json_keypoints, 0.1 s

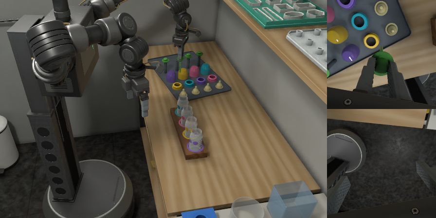R 394 -362 1180, 0 0 -100, 53 -85 0, 110. L 546 281 1035, 0 0 -100, -29 -96 0, 21. Base. Camera 532 -1271 1855, -4 79 -61, 100 5 1
{"right": {"points": [393.7, -362.2, 1299.5, 359.3, -306.7, 1179.7, 428.8, -416.6, 1179.3]}, "left": {"points": [545.9, 280.8, 1154.9, 540.1, 261.3, 1034.9, 551.9, 300.9, 1035.0]}, "base": [0.0, 0.0, 0.000]}

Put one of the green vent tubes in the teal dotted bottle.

{"right": {"points": [393.8, -361.8, 1299.7, 359.3, -306.2, 1179.9, 428.8, -416.1, 1179.5]}, "left": {"points": [551.1, 224.2, 1158.9, 546.0, 205.9, 1039.0, 556.5, 241.6, 1038.8]}, "base": [-0.2, 0.0, -0.001]}
